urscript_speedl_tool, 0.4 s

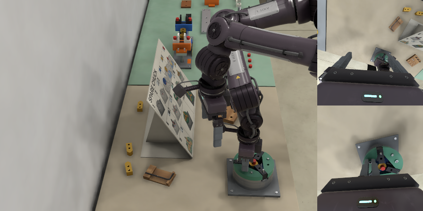R 227 1069 1048, 0 100 0, 22 0 97, 8. L 100 794 927, 0 100 0, -16 0 99, 110. Base. Camera 1161, -3 61 79, 100 5 0

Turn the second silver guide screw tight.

speedl(in_tool([-0.001, -0.001, 0.003, 0.00, 0.00, 2.00]), a=5) # right
rq_move(255) # right
speedl(in_tool([0.000, 0.000, 0.000, 0.00, 0.00, 0.00]), a=5) # left
rq_move(0) # left
set_base([0.000, 0.000, 0.000])
